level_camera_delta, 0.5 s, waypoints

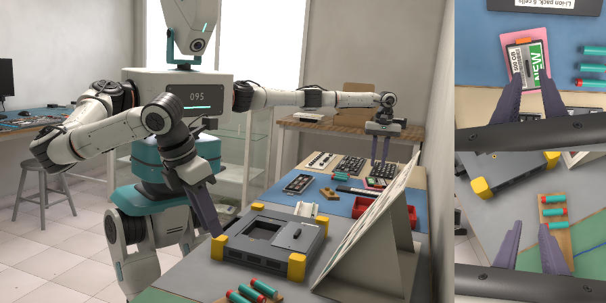R -14 340 771, 36 91 22, 50 0 -86, 28. L 628 396 1595, 0 100 0, -97 0 23, 28. Base. Camera 492, 1 23 97, 100 -5 0

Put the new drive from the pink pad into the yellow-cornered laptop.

R500500500 L506552503500500500500 B500500500
